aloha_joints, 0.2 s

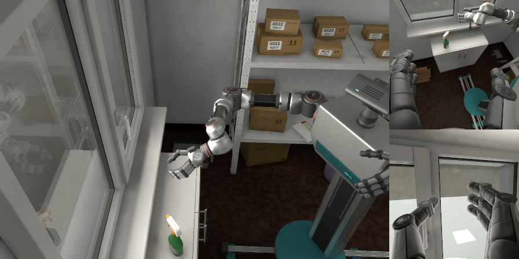R joints 81 44 -69 96 -153 74 152, 774 -300 1193, 88 -23 -42, 24 97 -4, 50, tips 0 -36 145, 23 31 147, 0 31 147, -23 31 147. L joints 121 62 -55 103 -61 91 -78, 385 239 1531, 53 -59 -61, -75 -66 -1, 126, tips 0 76 145, 23 -74 147, 0 -74 147, -23 -74 147. Torso joints 774. Camera 1137 580 2341, -34 -63 -70, -88 47 0
[2.115, 1.085, -0.955, 1.802, -1.072, 1.593, -1.366, 1.00, 0.000, 0.076, 0.145, 0.023, -0.074, 0.147, 0.000, -0.074, 0.147, -0.023, -0.074, 0.147, 1.418, 0.776, -1.207, 1.670, -2.674, 1.298, 2.652, 0.39, 0.000, -0.036, 0.145, 0.023, 0.031, 0.147, 0.000, 0.031, 0.147, -0.023, 0.031, 0.147, 0.774]

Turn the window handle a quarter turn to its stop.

[2.130, 1.068, -0.956, 1.775, -1.073, 1.608, -1.368, 1.00, 0.000, 0.076, 0.145, 0.023, -0.074, 0.147, 0.000, -0.074, 0.147, -0.023, -0.074, 0.147, 1.491, 0.782, -1.222, 1.621, -2.711, 1.310, 2.665, 0.33, 0.000, -0.030, 0.144, 0.023, 0.027, 0.146, 0.000, 0.028, 0.146, -0.023, 0.027, 0.146, 0.766]
